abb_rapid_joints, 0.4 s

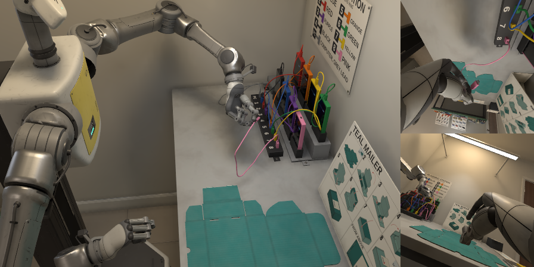R joints -15 68 -69 120 -112 -75 146, 275 -237 100, 84 31 -44, 47 -2 88, 9, tips 17 33 122, 18 68 124, 7 47 81, -11 44 71. L joints 64 62 -78 95 -53 39 -27, 623 76 213, 44 -88 -17, 46 6 89, 0, tips 19 -45 123, 20 -56 124, 7 -48 69, -11 -46 61. Torso joints 807. Base. Camera 399 -912 1025, 3 76 -65, 100 -8 -4
T_ROB_R: MoveAbsJ [-15.2,68.2,-69.3,119.5,-111.8,-74.9,145.8], vmax, fine, tool0;
T_ROB_R: g_MoveTo 8.9;
T_ROB_R: Set_thumb [16.7,32.6,122.0];
T_ROB_R: Set_index [18.0,68.4,123.8];
T_ROB_R: Set_middle [7.2,47.0,80.6];
T_ROB_R: Set_ring [-10.7,43.8,71.5];
T_ROB_L: MoveAbsJ [64.2,61.6,-77.9,95.5,-53.4,39.3,-27.4], vmax, fine, tool0;
T_ROB_L: g_MoveTo 0.0;
T_ROB_L: Set_thumb [18.7,-45.4,123.2];
T_ROB_L: Set_index [19.6,-55.9,123.5];
T_ROB_L: Set_middle [7.2,-48.3,69.2];
T_ROB_L: Set_ring [-10.6,-46.2,61.3];
Set_torso [806.6];
Set_base [0.0,0.0,0.0];

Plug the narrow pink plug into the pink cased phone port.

T_ROB_R: Set_thumb [16.9,32.7,122.0];
T_ROB_R: Set_index [17.9,68.3,123.8];
T_ROB_R: Set_middle [7.1,47.1,80.7];
T_ROB_R: Set_ring [-10.8,44.0,71.2];
T_ROB_L: MoveAbsJ [49.0,59.3,-64.3,94.7,-39.3,27.1,-30.5], vmax, fine, tool0;
T_ROB_L: Set_thumb [23.7,-81.4,98.2];
T_ROB_L: Set_index [27.6,-24.0,96.5];
T_ROB_L: Set_middle [7.1,-48.5,69.1];
T_ROB_L: Set_ring [-10.6,-46.0,61.6];
Set_base [0.1,0.0,0.0];
